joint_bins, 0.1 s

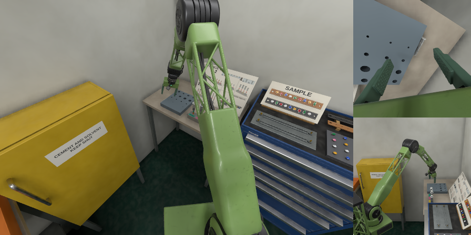R joints -8 45 94 21 29 -4, 962 167 100, 21 20 -96, 7 97 22, 90. Torso joints 616. Base. Head -5 44. Camera 22 187 741, 72 -6 -69, -9 -100 0

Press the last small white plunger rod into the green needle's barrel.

127 131 120 120 138 114 220 128 128 128 128 128 128
